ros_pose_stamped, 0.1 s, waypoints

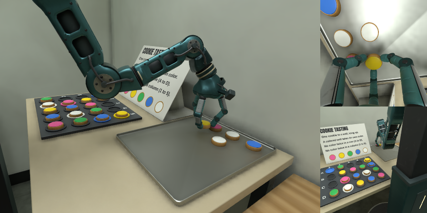R 515 -137 48, 0 0 -100, -81 58 0, 40, tips 0 -28 152, 24 14 152, -25 14 151. Base. Camera 91 -558 296, 48 81 -33, 87 -49 5
pose: {position: {x: 0.5151, y: -0.1365, z: 0.0476}, orientation: {x: -0.459, y: 0.889, z: -0.001, w: 0.002}}
gripper: {position: 0.0399}
thumb: {thumb_x: 0.0000, thumb_y: -0.0284, thumb_z: 0.1518}
index: {index_x: 0.0241, index_y: 0.0139, index_z: 0.1516}
middle: {middle_x: -0.0247, middle_y: 0.0143, middle_z: 0.1514}
base: {forward: 0.0000, left: 0.0000, turn_left: 0.000}

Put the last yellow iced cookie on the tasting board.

pose: {position: {x: 0.5121, y: -0.1356, z: 0.0491}, orientation: {x: -0.458, y: 0.889, z: 0.000, w: 0.002}}
gripper: {position: 0.0250}
thumb: {thumb_x: 0.0000, thumb_y: -0.0209, thumb_z: 0.1492}
index: {index_x: 0.0145, index_y: 0.0087, index_z: 0.1481}
middle: {middle_x: -0.0160, middle_y: 0.0090, middle_z: 0.1479}
